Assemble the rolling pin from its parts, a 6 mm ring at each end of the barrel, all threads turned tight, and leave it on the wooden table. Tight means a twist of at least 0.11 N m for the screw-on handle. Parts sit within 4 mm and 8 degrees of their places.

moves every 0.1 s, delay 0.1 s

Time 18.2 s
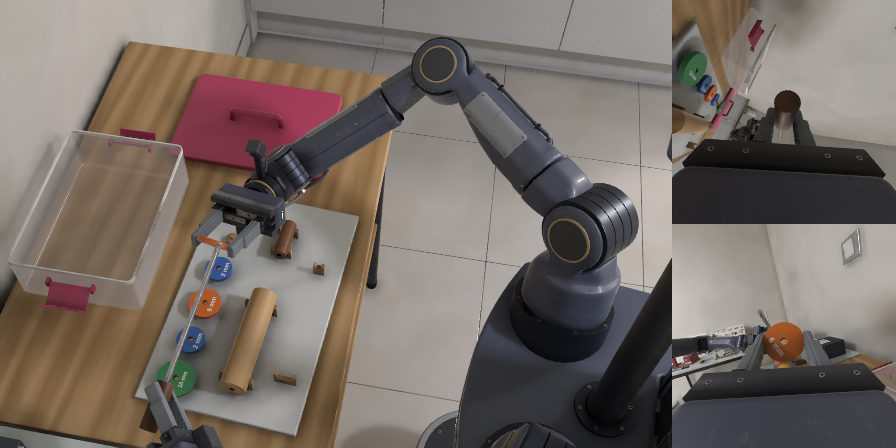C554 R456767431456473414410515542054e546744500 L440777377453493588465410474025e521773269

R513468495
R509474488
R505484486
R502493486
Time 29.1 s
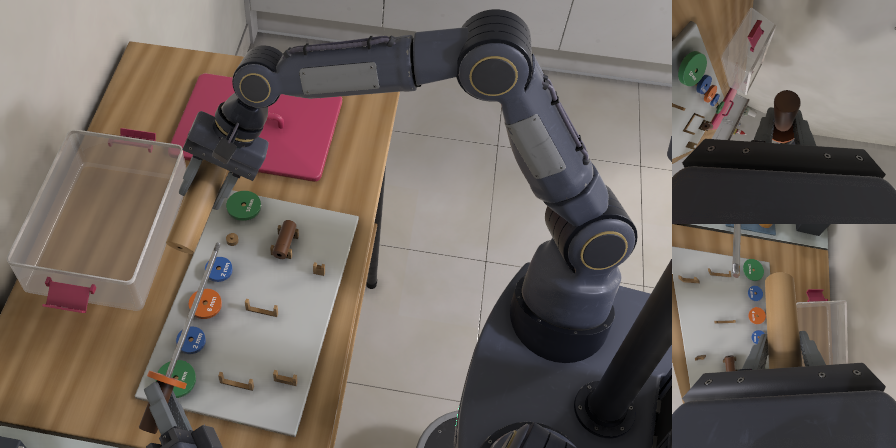C554 R449757448454586477411458518043e553690453 L440777377453493588465410474025e521773269

R496486510
hold
hold
hold
hold
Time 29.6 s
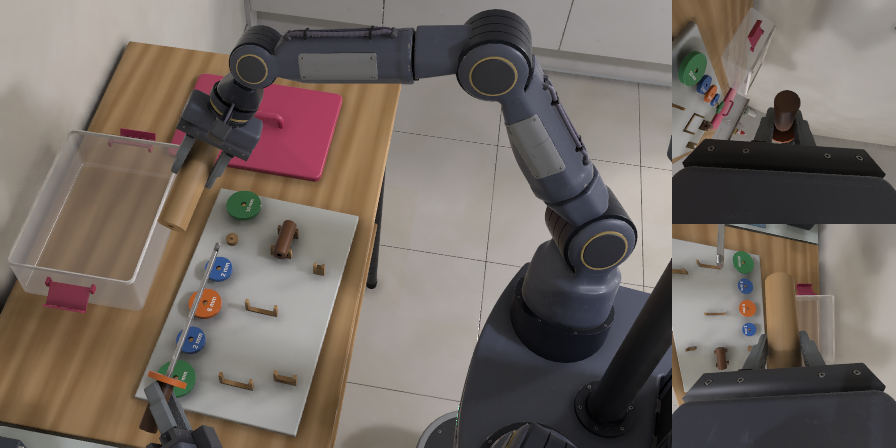C554 R448752451452586480412455517043e553690453 L440777377453493588465410474025e521773269

R509497500
R518496500501500500500
R530494498
R536494496501500500500
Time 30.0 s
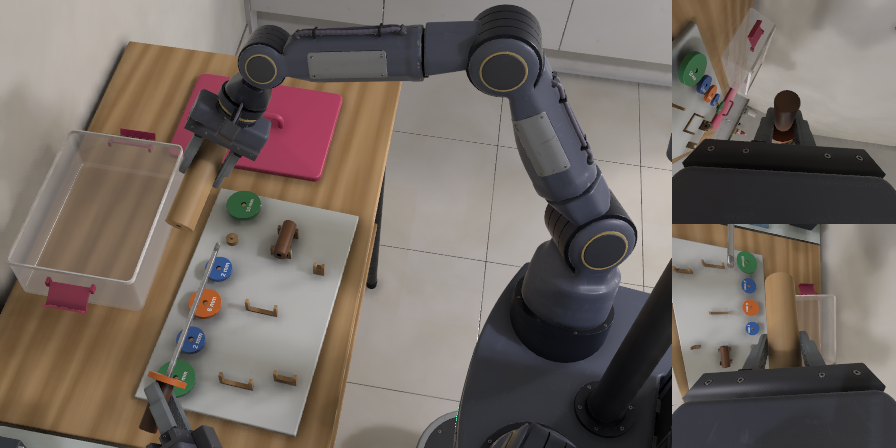C554 R454751451452586481412455517043e559687453 L440777377453493588465410474025e521773269

R536495492
R530498490
R520500490
R511500491
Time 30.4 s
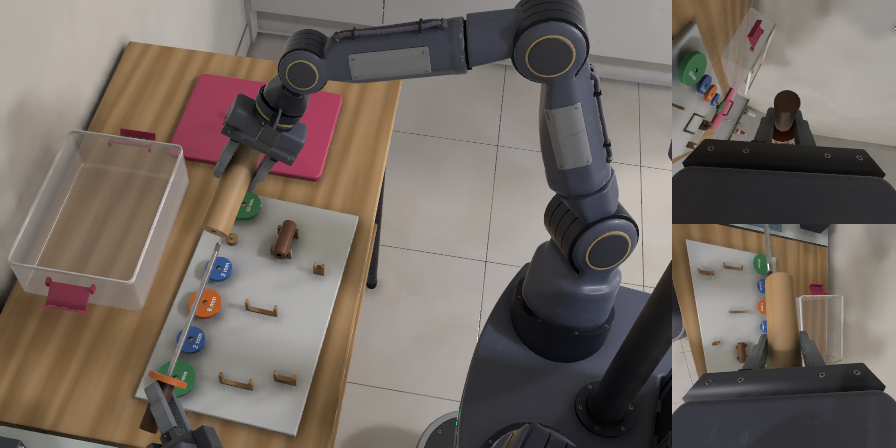C554 R465750447452586482412455516043e569683453 L440777377453493588465410474025e521773269

R504501493
R501502493
R500502494
R500502494
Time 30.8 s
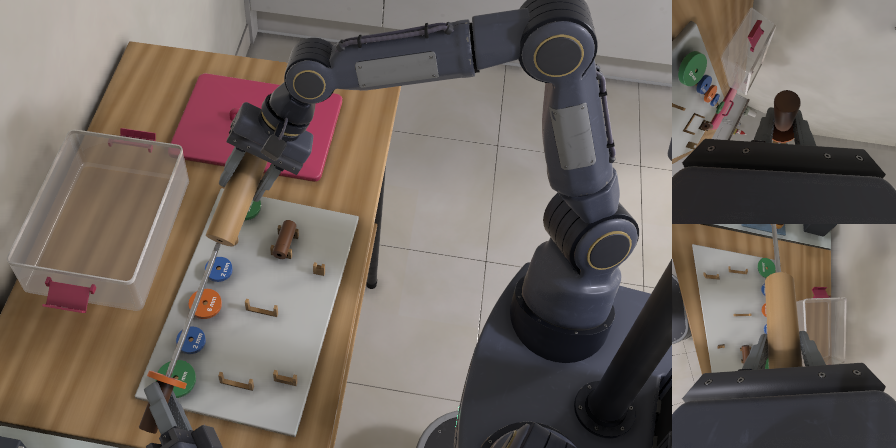C554 R466751444452586482412455516043e570682452 L440777377453493588465410474025e521773269

R500501495
R500500497
hold
R501499500
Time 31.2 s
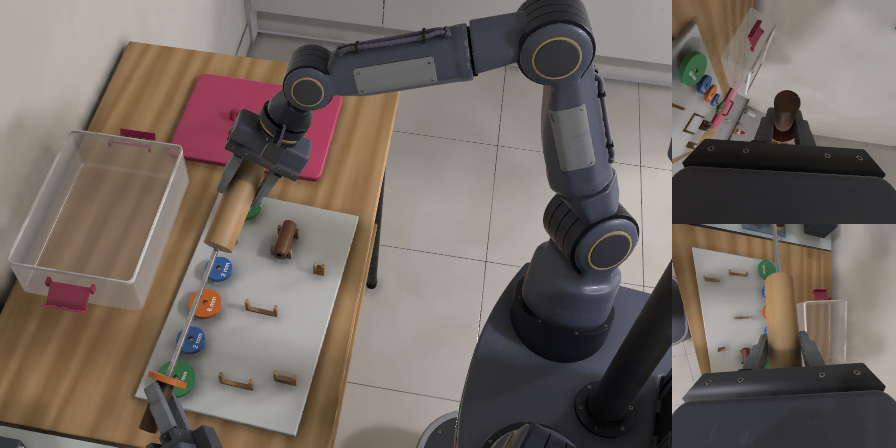C554 R465752442452586482412455517043e570682452 L440777377453493588465410474025e521773269

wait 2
R501501500
R501503500
R500504497
R499504494
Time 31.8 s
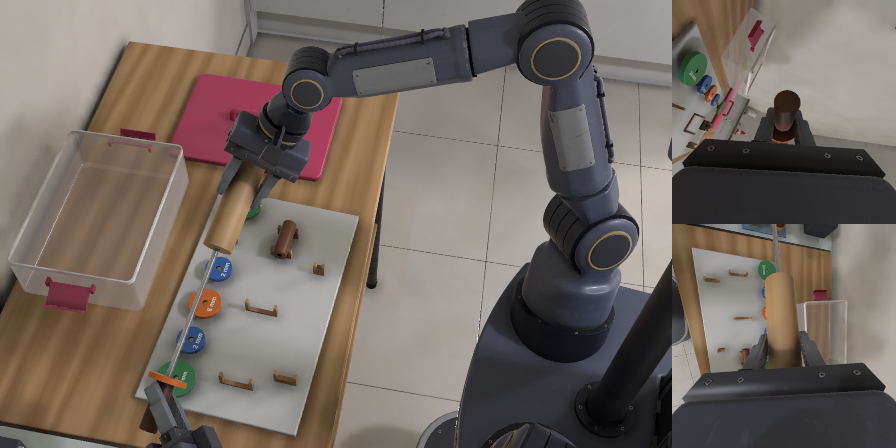C554 R465752442452586481412455517043e569682452 L440777377453493588465410474025e521773269

R498502491502500499500 L502497503
R498499490503500499500 L503496506
R496500484504500499500 L505493511
R493504477504500499500 L507491516
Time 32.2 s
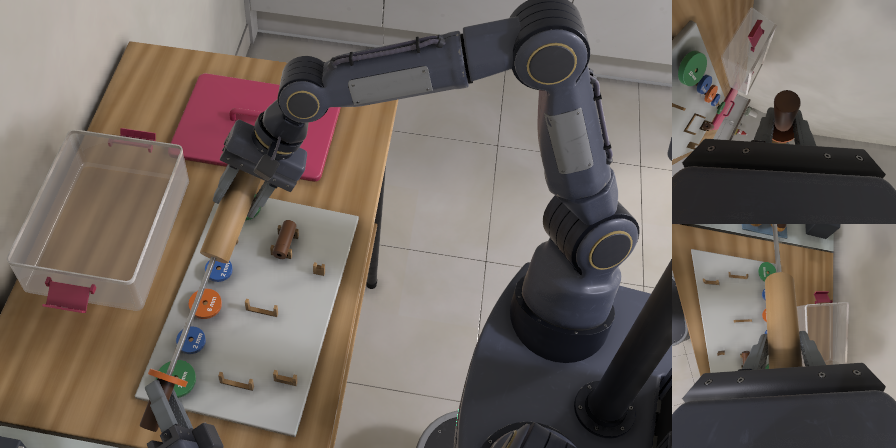C554 R464754438453587483412456516043e568682449 L440777378453493588465410475025e521773270

R490509470 L509490520
R489512466 L510489523
R489513467 L510489524
R490513469 L510489523
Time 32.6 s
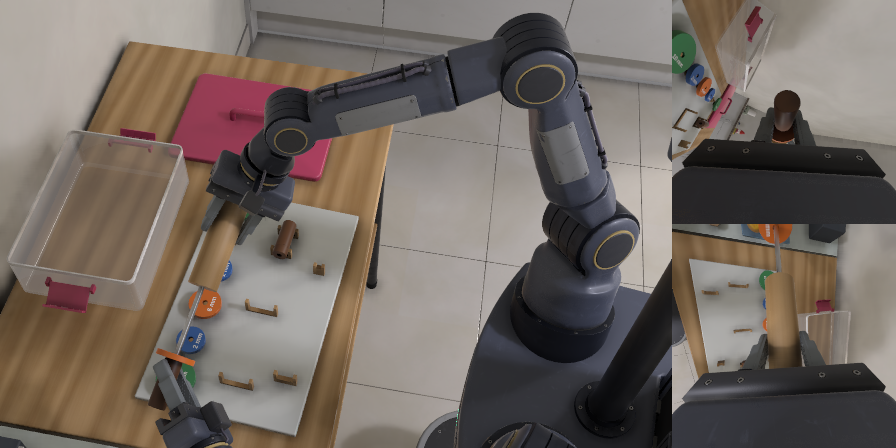C554 R460757427454588486411456514043e562684442 L443773386453493588465410474025e518775272

R492509477 L508492518
R496505485 L506494511
R498502492 L504496507
R500501496 L502497504
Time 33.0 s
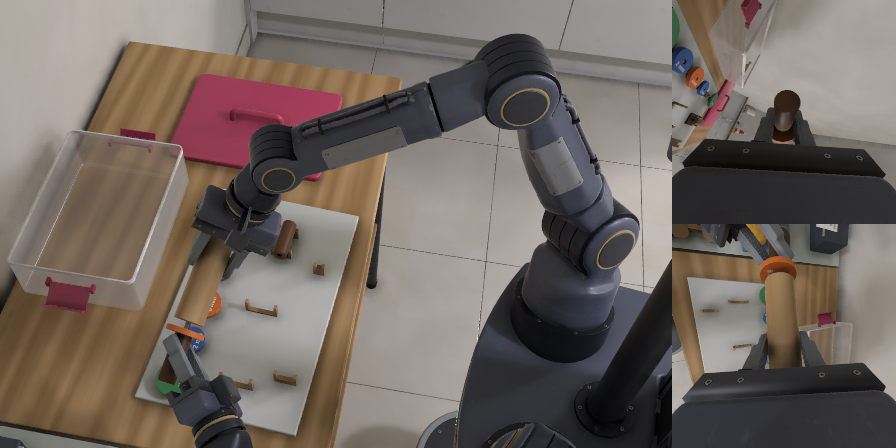C554 R456762416454588486411456514043e557686436 L446770393453493588465410474025e514777275

hold
hold
hold
R501499499500500500518
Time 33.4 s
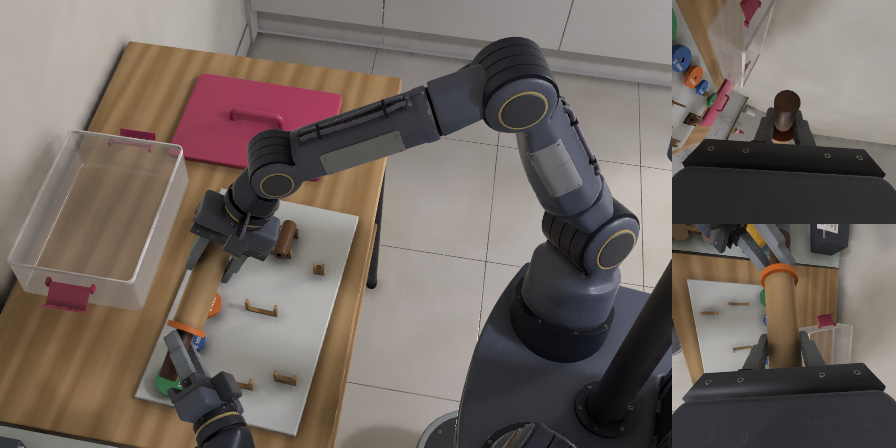C554 R455762416454588486411456514043e556686435 L446770394453493588465410474025e514777275

hold
hold
hold
L502498501
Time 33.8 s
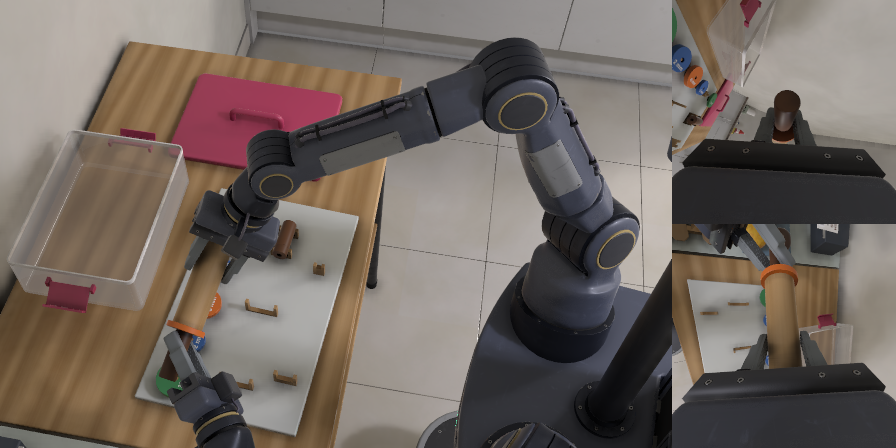C554 R455762415454588486411456514053e556686435 L446770394453493588465410474025e514776275

hold
R503497503 L500500496
R506492505499500500500 L497503489
R507494508496501499511 L493508478
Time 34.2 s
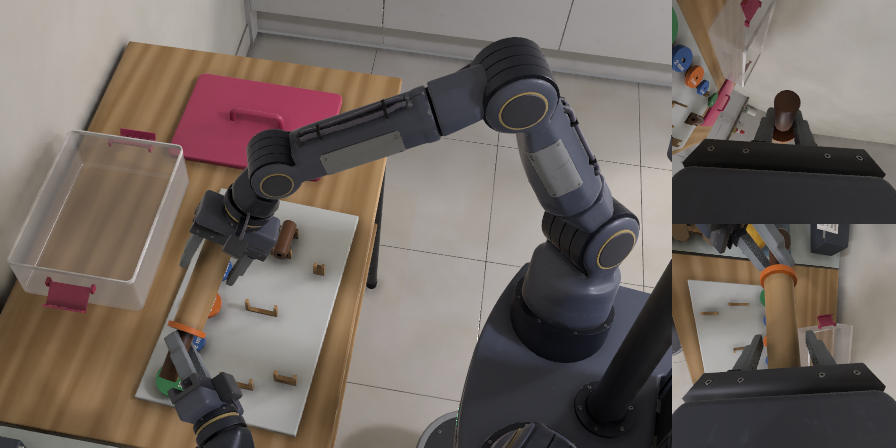C554 R456761416454588486411456514061e556686435 L445770393453493588465410475025e514776275

R505503511492503498500 L489512468
R500520515488506496500 L487513465
R494535516485507495500 L490510473
R490546517482508494500 L495506484
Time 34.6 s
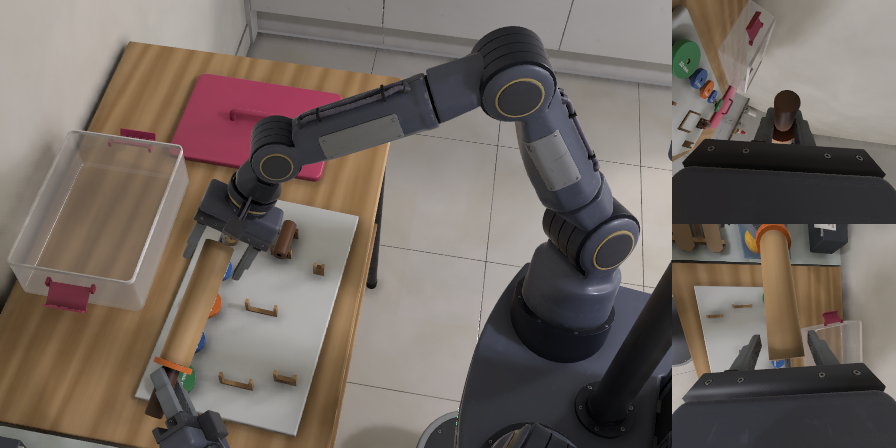C554 R456765420457587478411462525072e556686440 L441776380454493588465410475025e519773270

R489548516482507494500 L499502494
R488548517482508494500
R489546516482508494500
R490546515482508494500
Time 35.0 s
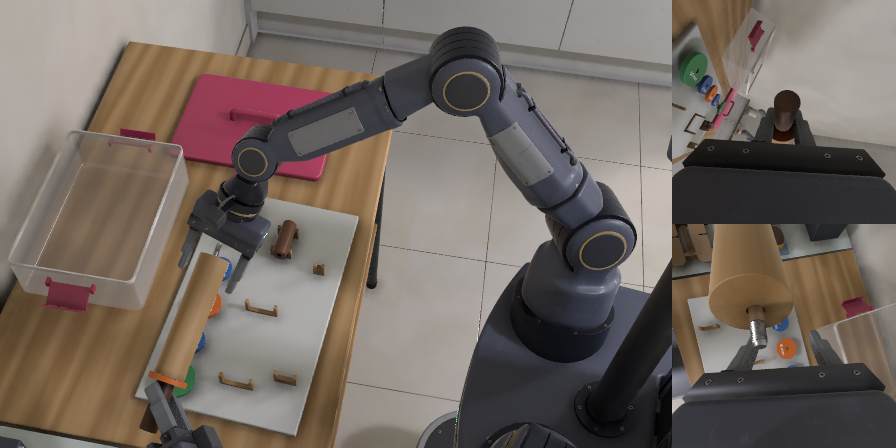C554 R451785427461583461412478542072e544697452 L440777377453493588465410475025e521773269

R490548515482508494500
R491541512484507495500 L501498501
R494530509488505497500
R497516505493503498500
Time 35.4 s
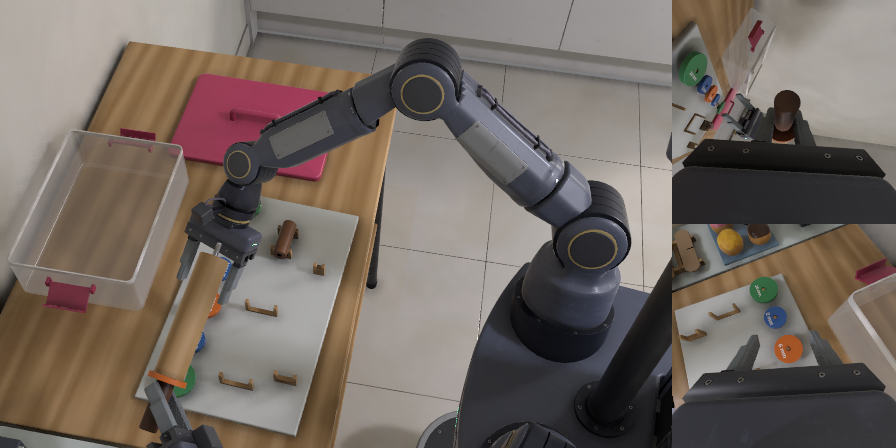C554 R446805432462575445416498554072e533715466 L440777377453493588465410475025e521773269

R500507503
hold
hold
R501499500
R501502500
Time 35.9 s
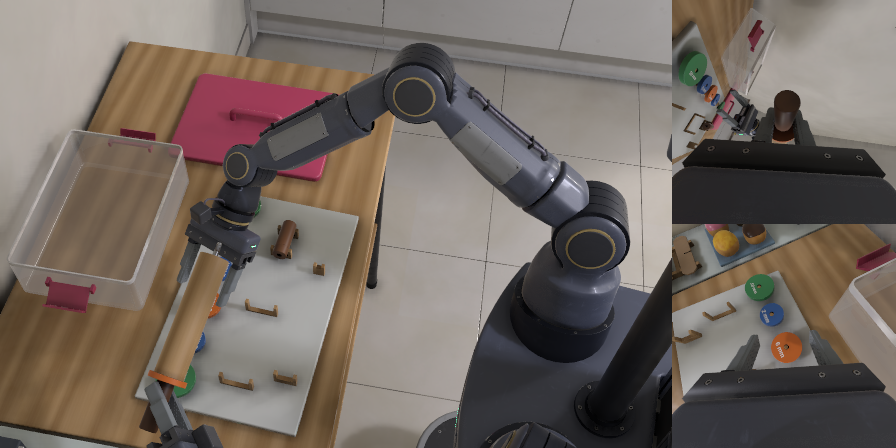C554 R446807433463574444417500555072e532717467 L440777377453493588465410475025e521773269

R501507500
R501514501500500501500
R500518501
R501521501
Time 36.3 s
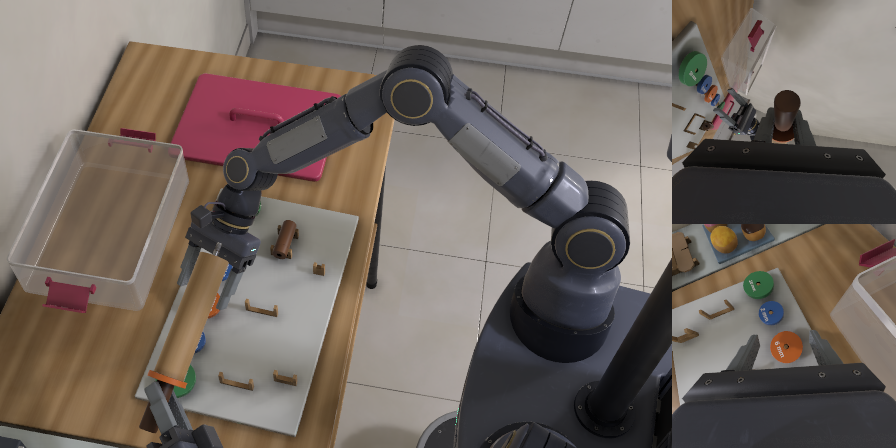C554 R446810433462573444417500555072e531719467 L440777377453493588465410475025e521773269

R501520501
R501515501
R501510500
R501506500
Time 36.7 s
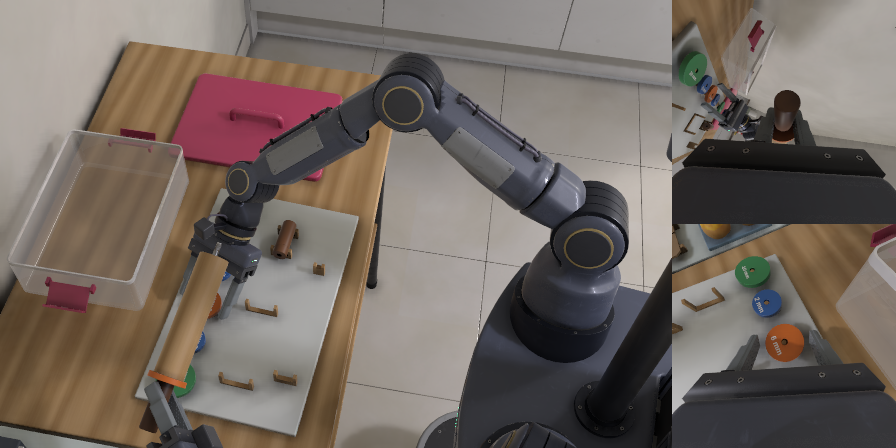C554 R446818433462573444417499555072e529725469 L440777377453493588465410475025e521773269

R501502501
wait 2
R501499501500500500460
R501499500500500500460
R501499500500500500460
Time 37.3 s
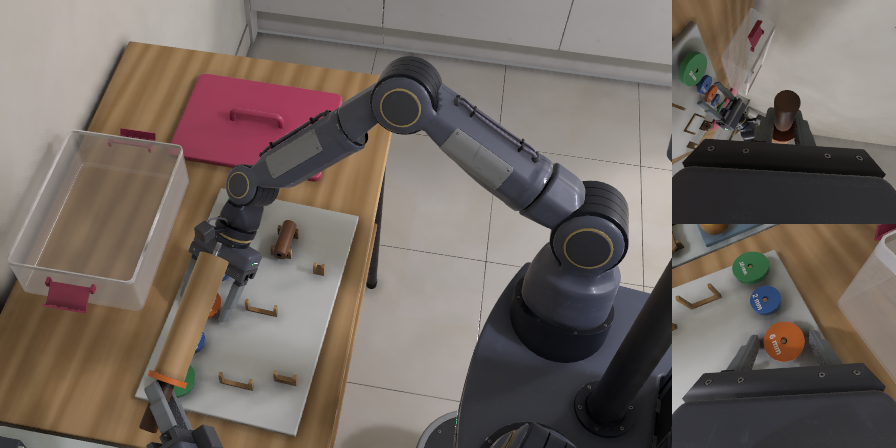C554 R446819433462573444417500555072e528726469 L440777377453493588465410475025e521773269

hold
R501499501499500500460
R501499501499500501490
R501499501500500501490
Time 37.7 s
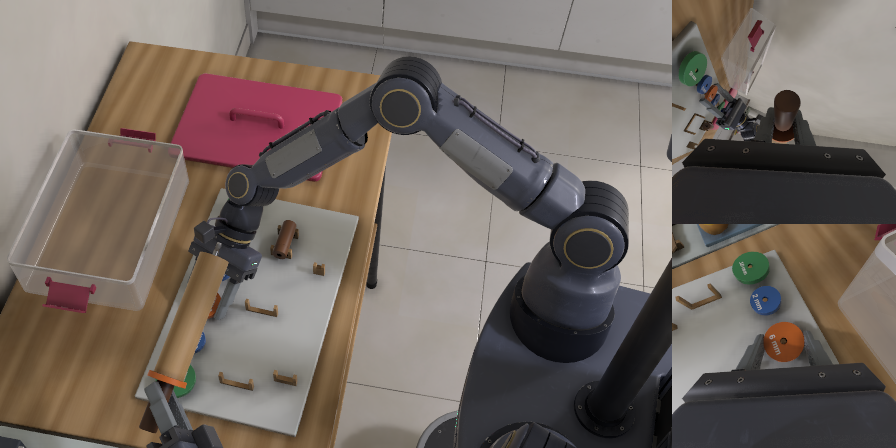C554 R446819433462573443417500555054e528726469 L440777377453493588465410475025e521773269

R502499500500500500490
R501499500
R501499501500500500500
hold
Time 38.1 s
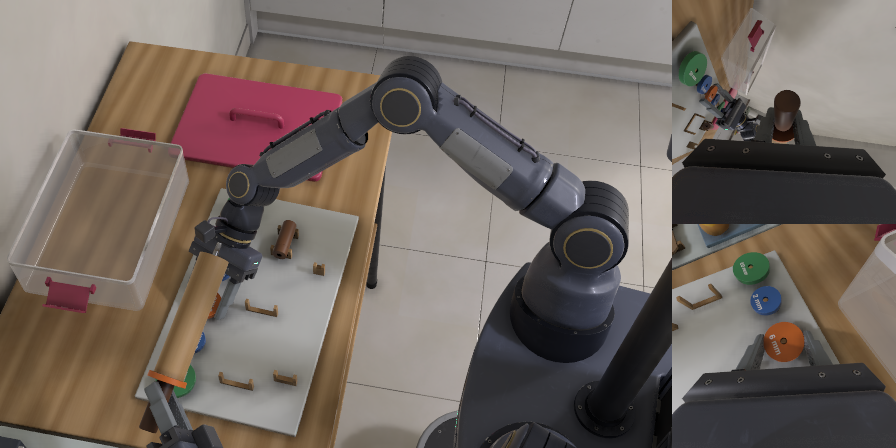C554 R446819433462573443417500555054e528726469 L440777377453493588465410475025e521773269

hold
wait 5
R501495501
R501490501499500501500
R501482500496500502500
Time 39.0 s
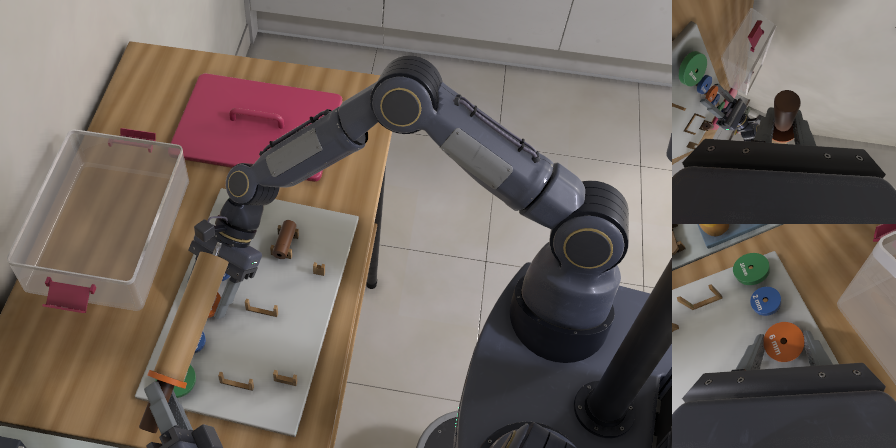C554 R446818433462573443417500555054e529725469 L440777377453493588465410475025e521773269

R502477499492499503500
R502473498487499505500
R501473497484499506500
R502472497482499507500
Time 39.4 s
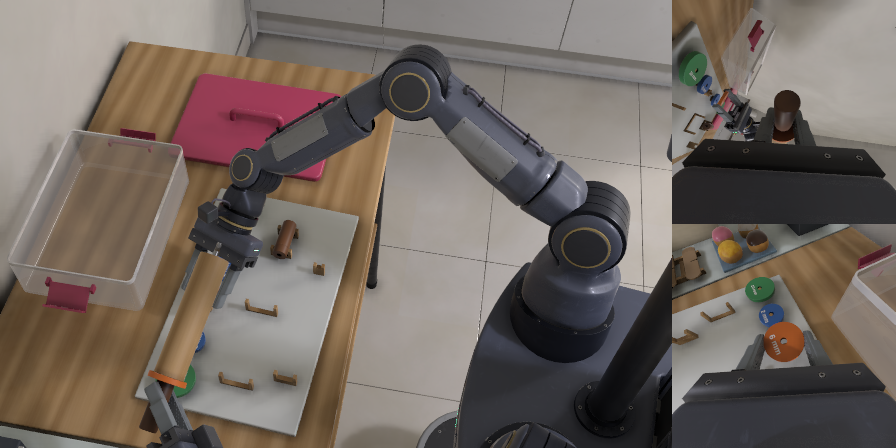C554 R446809433459563434416502555054e532724474 L440777377453493588465410475025e521773269

R502471497482499507500
R505472498481499508500
R506472497481499508500
R508472498481499508500
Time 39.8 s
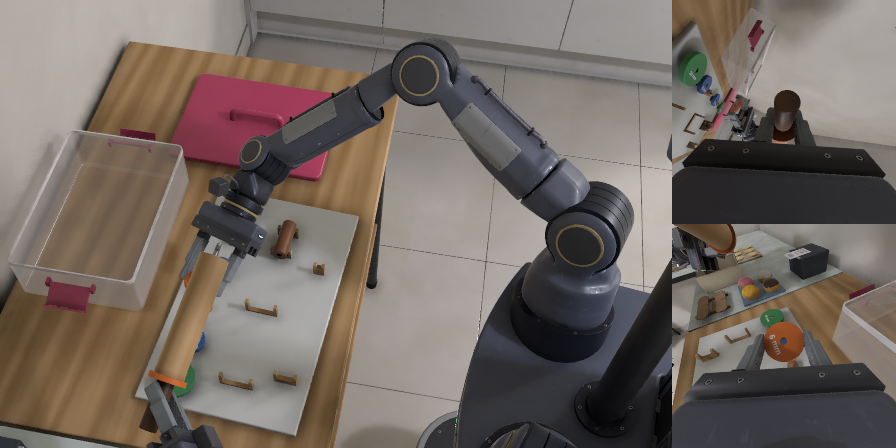C554 R447798431454540420415507552054e537728484 L440777377453493588465410475025e521773269

R508472497482499507500e511518521
R509472498481499507500
R509471499481499508500
R509471499481498508500
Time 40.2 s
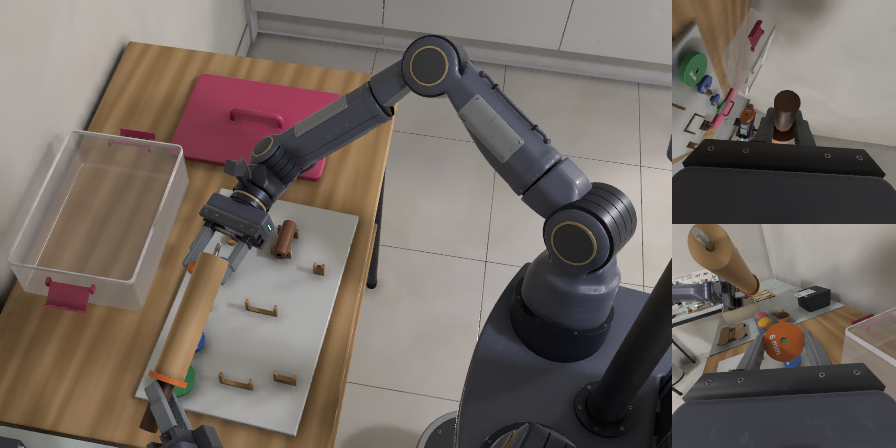C554 R450785430453509412413512548054e543737495 L440777377453493588465410475025e521773269

R509472499482498507500
R509473499482499507500
R509473499483499507500
R507479500486499506500
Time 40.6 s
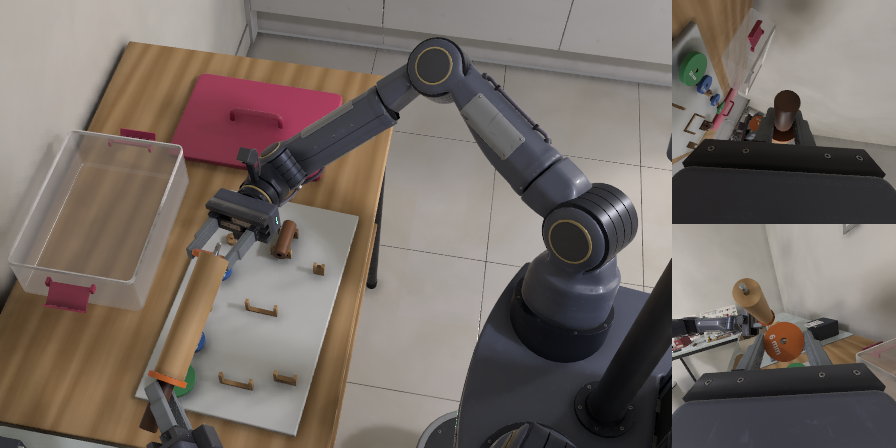C554 R453776430454486412411514544054e544742498 L440777377453493588465410475025e521773269

R505485500490499504500
R503492500
R502496500498500501500
hold
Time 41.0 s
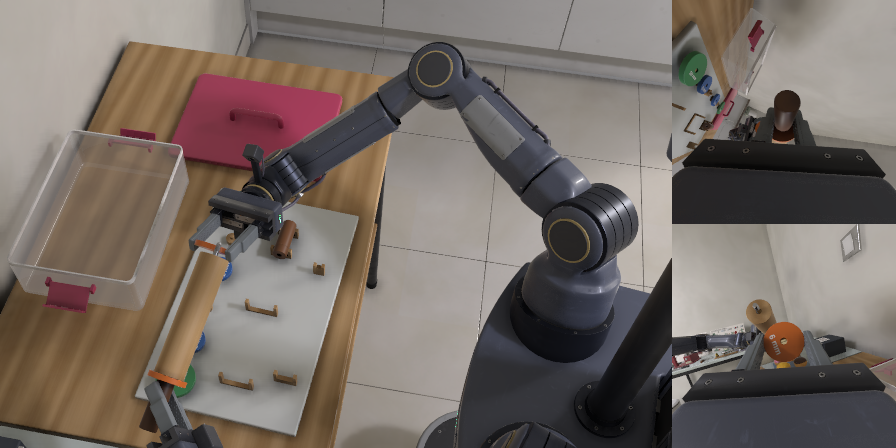C554 R454770430456473414410515541054e545747500 L440777377453493588465410475025e521773269

hold
R505493502
R509485504
R513474503
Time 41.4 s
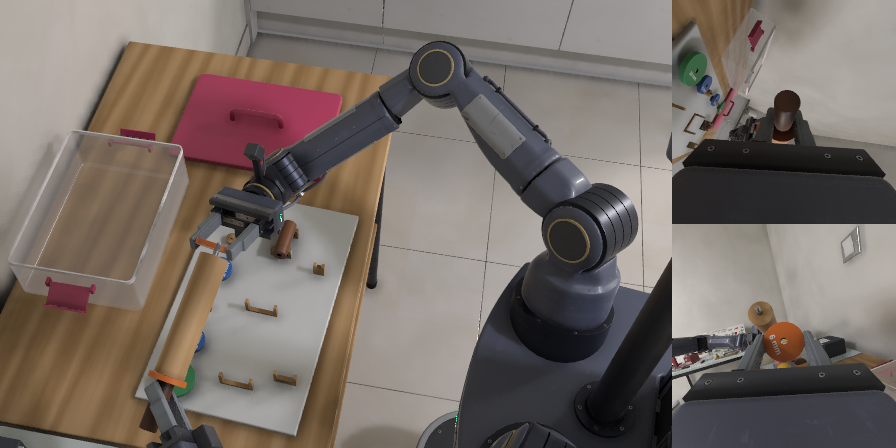C554 R455769430456473414410515541054e546746500 L440777377453493588465410475025e521773269

R514469500
R513469494
R509475488
R505484485
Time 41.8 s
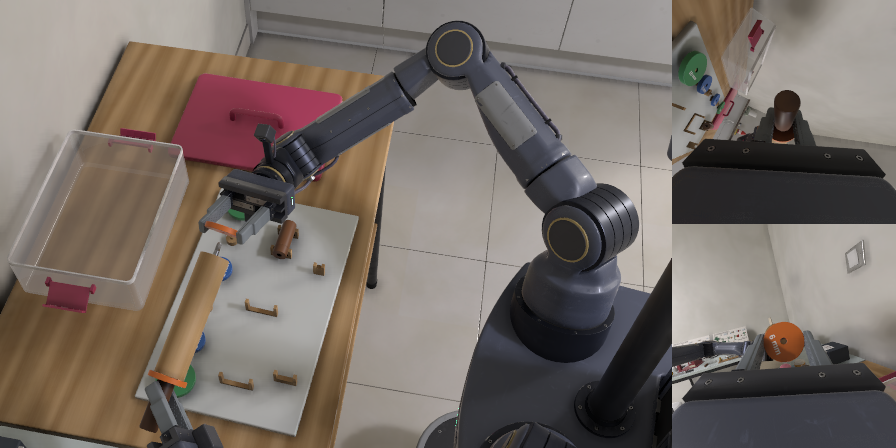C554 R460756429456473415410515542054e552736502 L440777377453493588465410475025e521773269

R502492486
R499498490
R499501491
R499502493
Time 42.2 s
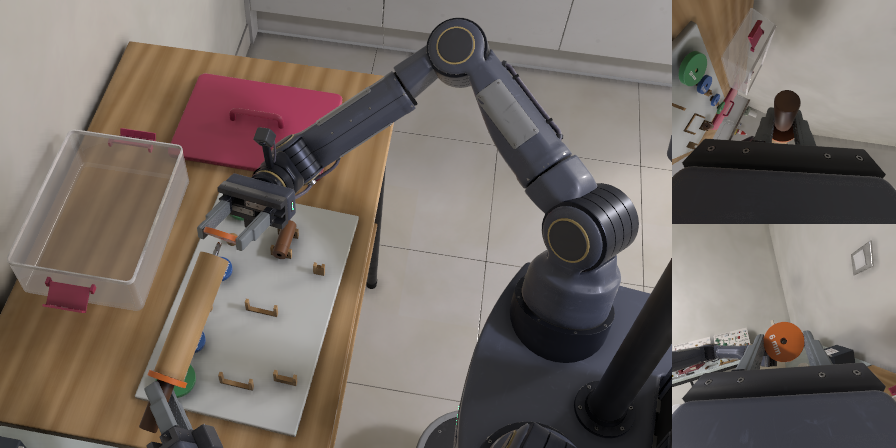C554 R459755424456473414410515541054e550735501 L440777377453493588465410475025e521773269

R499502494
R499501495
R500501497
R501500498
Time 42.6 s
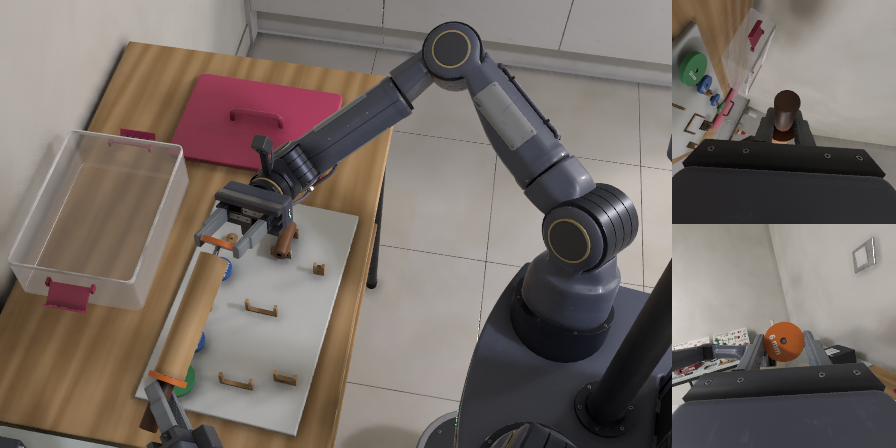C554 R459756422456473414410515541054e549736500 L440777377453493588465410475025e521773269

hold
R501499500
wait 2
R501498499
R500496497
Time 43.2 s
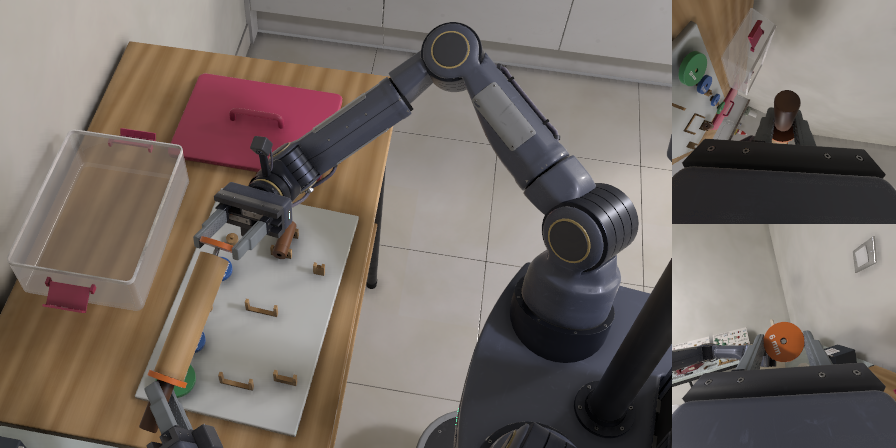C554 R459756421456473414410515541054e549736500 L440777377453493588465410475025e521773269

R499498494
R498500492
R498502494499501500500 L501499501500500500500
R500501497498501501500
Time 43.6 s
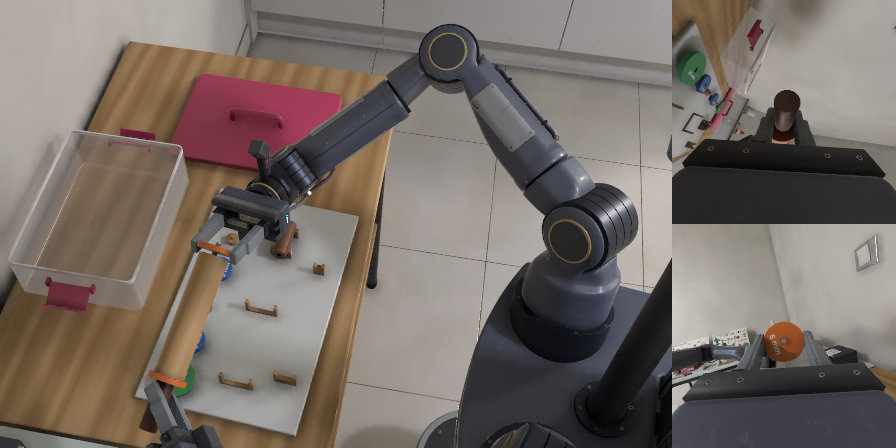C554 R458756419456473414410515541054e548737499 L440777377453492588465410474025e521773269

R501502498496500502500
R501502498495500502500
R500502499495500502500
R501502499496500501500
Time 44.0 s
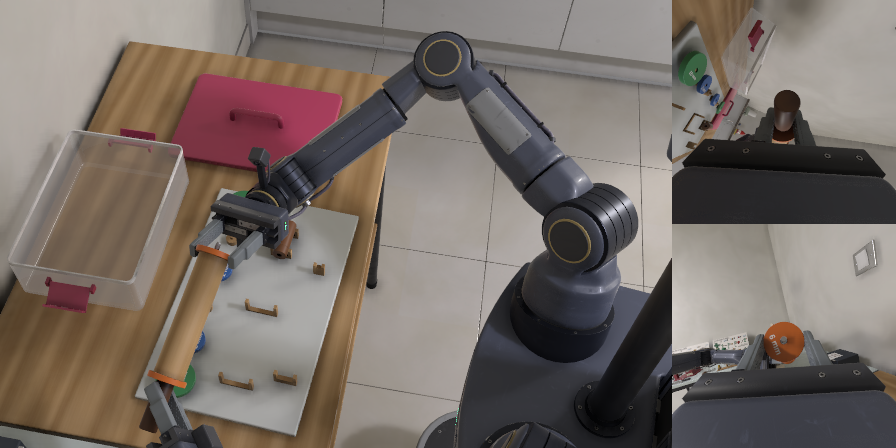C554 R457757418456466417410516541054e546742499 L440777377453493588465410474025e521773269

R501501499
hold
hold
R501499499500500501520
hold
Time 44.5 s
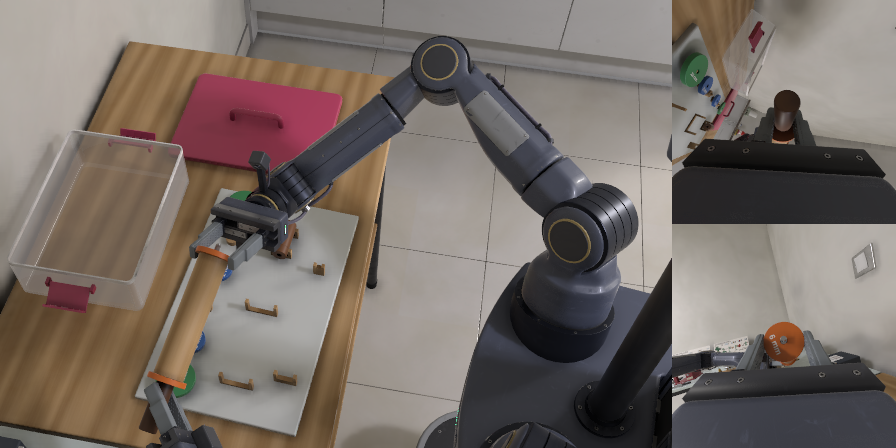C554 R457757418456465417410516541054e546743499 L440777377453494588465410475025e521772269

hold
hold
hold
L501498500
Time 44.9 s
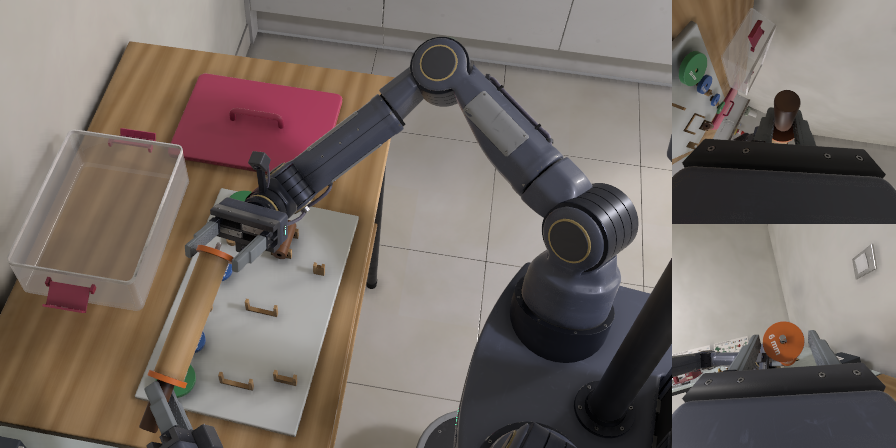C554 R457757418457464417410515541074e545744499 L440777378453493588465410475025e521773269

hold
hold
R504500505
R508500513
R512503524502500499465
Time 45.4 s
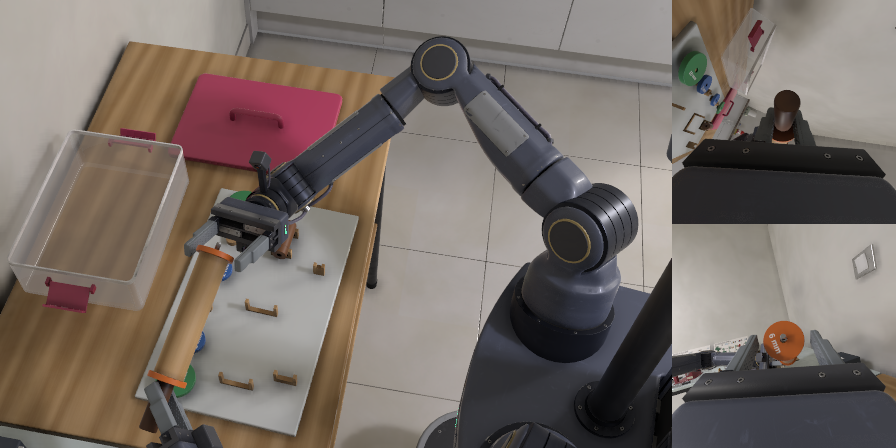C554 R458758419456464417410515541074e546744499 L440777377453493588465410474025e521773269

R515507530506499499500
R516513531510498499500
R515519527515498498500
R513522522519497497500
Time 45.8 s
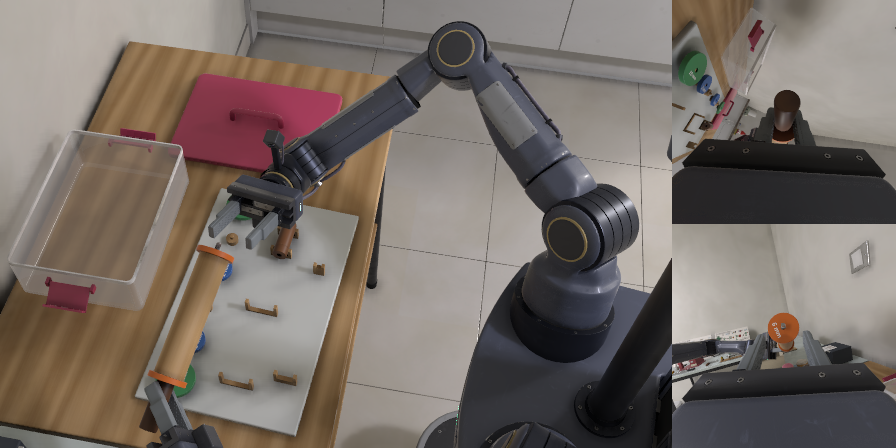C554 R463762431457473414410513541046e552739503 L440777377453493588465410474025e521773269

R512523521521497497500
R512523521521497498500
R512524521520497498500
R512524522520497497500
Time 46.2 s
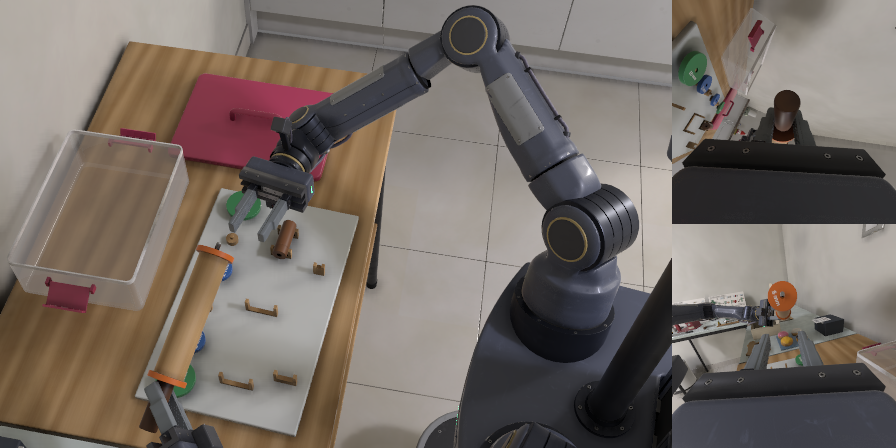C554 R469773440461504408408504540039e557727501 L440777377453493588465410474025e521773269

R512524522520497497500
R513523522521497497500
R512523522520497497500
R511524522520497497500
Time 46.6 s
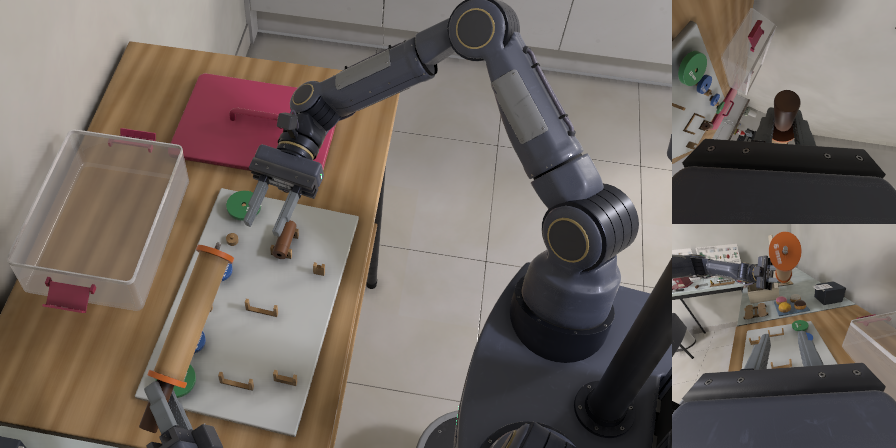C554 R473783450465532412407497536039e559720498 L440777377453493588465410474025e521773269

R511527521520497498500
R511529519521497498500
R510529518521498497500
R509529518521498497500
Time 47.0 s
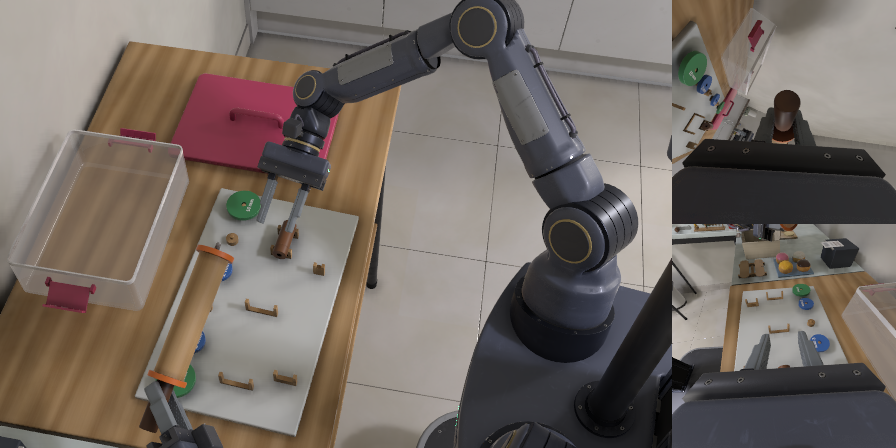C554 R477793457469554422405491531039e559716496 L440777377453493588465410474025e521773269

R509528518520497497500
R509526517518497497500
R507519512514498498500
R505511508509499499500
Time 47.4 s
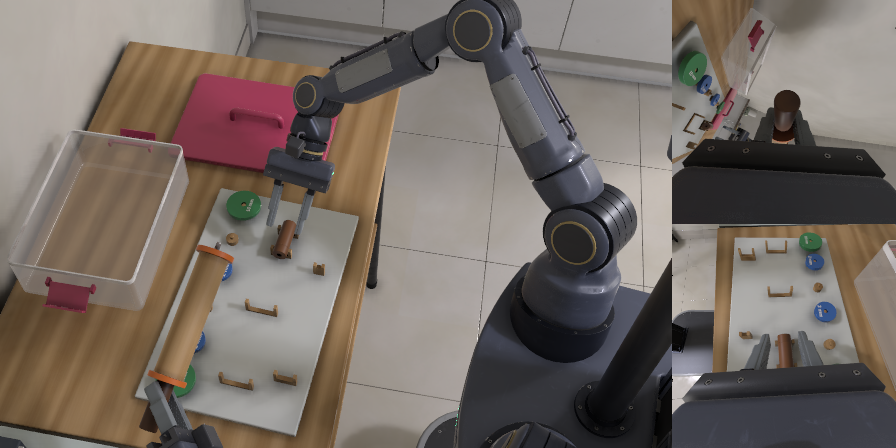C554 R480804464475574437404488525039e556712491 L440777377453493588465410474025e521773269

hold
R501500501
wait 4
R501499499
hold
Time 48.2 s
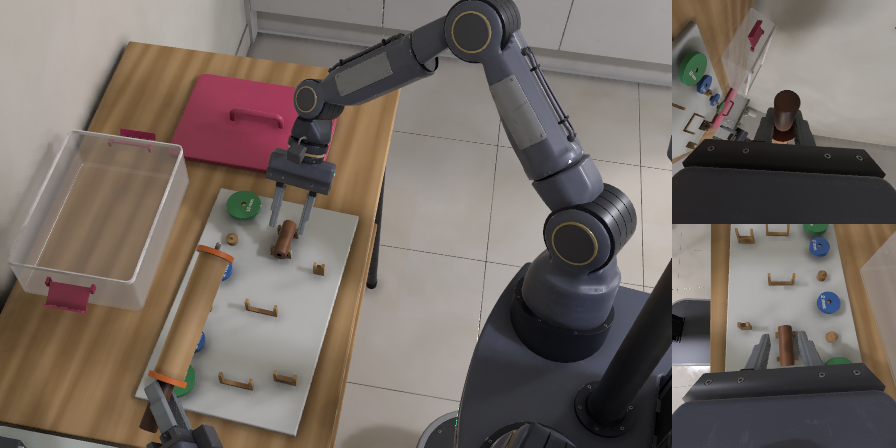C554 R481806465475577441404487524039e556711490 L440777377453493588465410474025e521773269

hold
hold
R500505500
R499511500
R498518500
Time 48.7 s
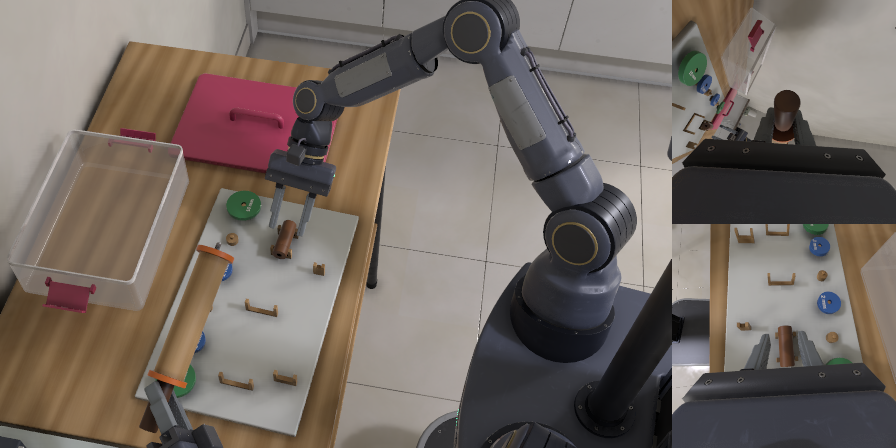C554 R480808465475577441404487524039e555713490 L440777377453493588465410474025e521773269

R497520500
R498520500
R499517501
R500513501
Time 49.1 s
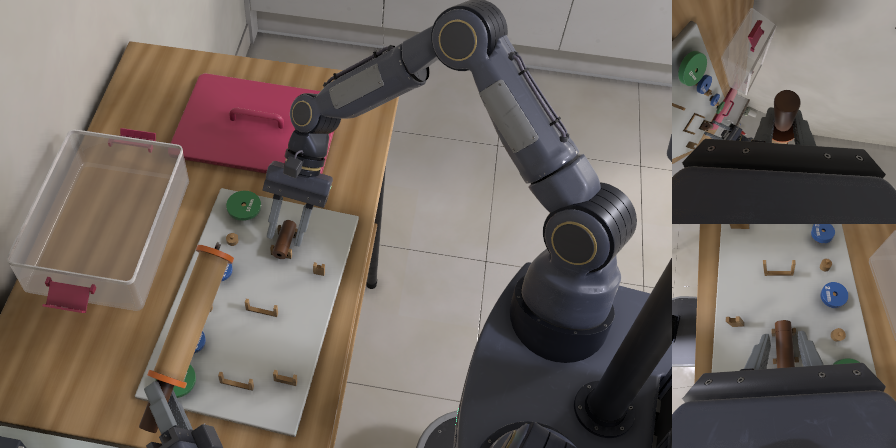C554 R479815465476577441404487524039e552717491 L440777377453493588465410474025e521773269

R500508501
R500504500
hold
hold
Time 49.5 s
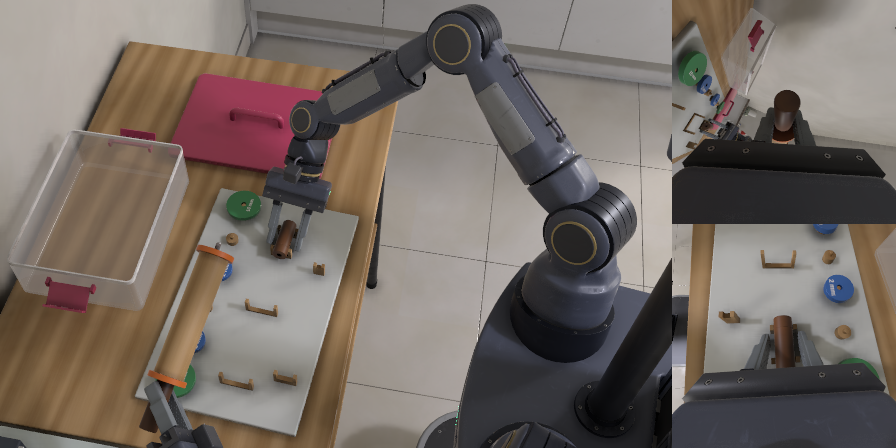C554 R479819465475577441404487524039e550720492 L440777377453493588465410474025e521773269

R501499500500500500460
hold
hold
hold
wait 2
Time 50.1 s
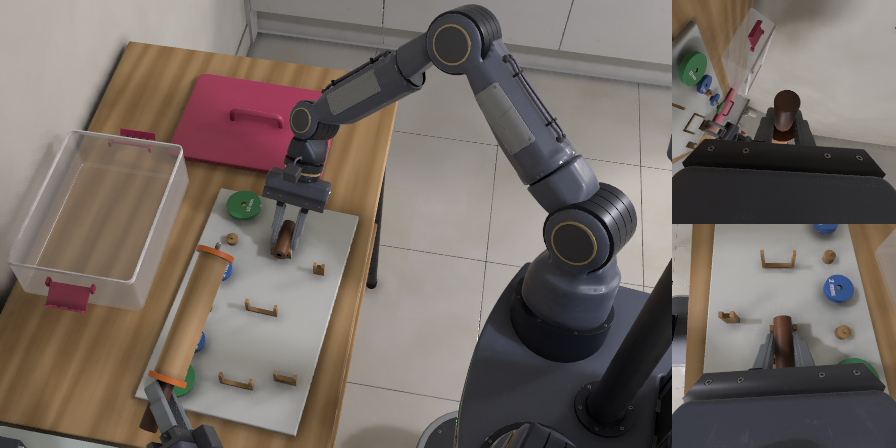C554 R479819465476577441404488524025e550720492 L440777377453493588465410474025e521773269

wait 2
R501493500
R500486500501500501500
R498472499504500504500
R495461496506500506500
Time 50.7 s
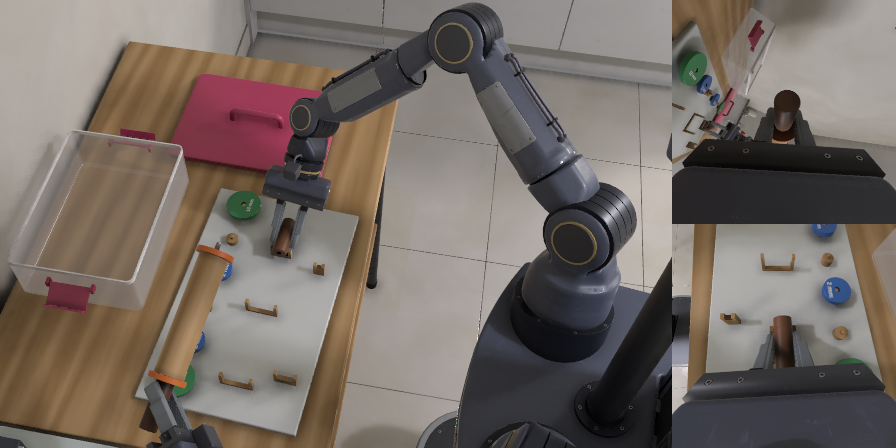C554 R478816465475577442404487524024e551718492 L440777377453493588465410474025e521773269

R488451491509499509500
R482451486511499511500e513469480
R474452481512500512500e509472477
R470454477512500512500e504476474
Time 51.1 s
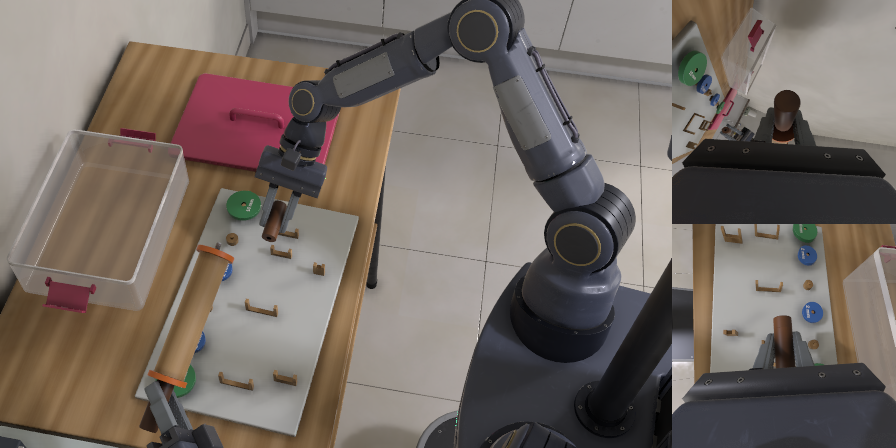C554 R472796461465581453406471520024e558703482 L440777377453493588465410474025e521773269

R468454475513500512500
R469456476512500512500
R468455476512500512500
R468455475512499512500
